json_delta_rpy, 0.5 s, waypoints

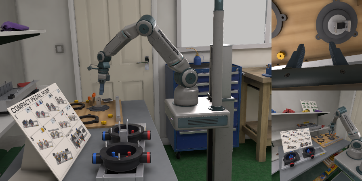R 569 -138 1000, 14 -1 -99, -6 -100 0, 51. Base. Camera 434 1627 1399, -5 -97 -22, -100 6 -4

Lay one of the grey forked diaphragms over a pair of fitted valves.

{"arm": {"position": {"x": 21.4, "y": -68.7, "z": -13.0}, "rotation": {"roll": 0.0, "pitch": -1.0, "yaw": -0.1}}}
